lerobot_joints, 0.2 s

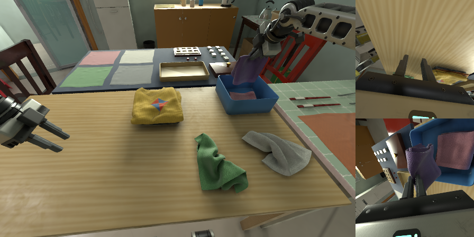R joints 100 43 -102 53 -89 54 104, 692 -382 989, 60 -1 -80, -80 1 -60, 7. L joints 86 78 -91 105 111 -75 -68, 393 306 891, -1 -42 -91, 100 -2 0, 34. Torso joints 359. Base. Head -6 46. Camera 120 -8 1233, 69 -7 -72, -10 -99 0
{"right_j1.pos": 100.2, "right_j2.pos": 42.7, "right_j3.pos": -101.8, "right_j4.pos": 53.3, "right_j5.pos": -89.5, "right_j6.pos": 54.3, "right_j7.pos": 103.6, "right_grip.pos": 7, "left_j1.pos": 85.8, "left_j2.pos": 77.9, "left_j3.pos": -91.3, "left_j4.pos": 105.4, "left_j5.pos": 110.7, "left_j6.pos": -74.7, "left_j7.pos": -67.7, "left_grip.pos": 31, "t1.pos": 358.9, "forward.pos": 0.0, "left.pos": 0.0, "turn_left.pos": 0.0, "pan.pos": -5.8, "tilt.pos": 45.7}

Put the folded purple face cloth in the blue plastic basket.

{"right_j1.pos": 98.0, "right_j2.pos": 42.6, "right_j3.pos": -101.7, "right_j4.pos": 52.6, "right_j5.pos": -90.8, "right_j6.pos": 49.1, "right_j7.pos": 104.1, "right_grip.pos": 5, "left_j1.pos": 85.8, "left_j2.pos": 77.9, "left_j3.pos": -91.3, "left_j4.pos": 105.4, "left_j5.pos": 110.7, "left_j6.pos": -74.7, "left_j7.pos": -67.7, "left_grip.pos": 31, "t1.pos": 358.9, "forward.pos": -0.1, "left.pos": 0.0, "turn_left.pos": 0.0, "pan.pos": -5.8, "tilt.pos": 45.7}
